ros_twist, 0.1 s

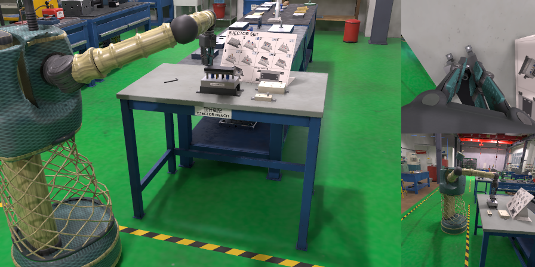R 837 -273 157, 1 6 -100, 98 -19 -1, 18. Base. Camera -621 -1765 706, 62 66 -42, 72 -69 -3

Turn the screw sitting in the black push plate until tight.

twist: {linear: {x: -0.005, y: -0.001, z: -0.003}, angular: {x: 0.01, y: 0.01, z: -0.05}}
gripper: {position: 0.000}
cmd_vel: {linear: {x: 0.000, y: 0.000}, angular: {z: 0.00}}
